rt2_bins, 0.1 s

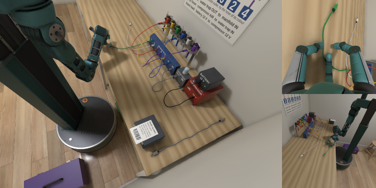R 161 457 787, 21 74 -64, 92 7 38, 32, tips 0 -26 154, 20 12 152, -20 12 152. Base. Camera 441 -419 1432, 3 55 -84, 99 9 9

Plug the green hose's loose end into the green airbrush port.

0 127 134 134 128 128 130 201 128 130 127 128 128 128 128 128 128 128 128 128
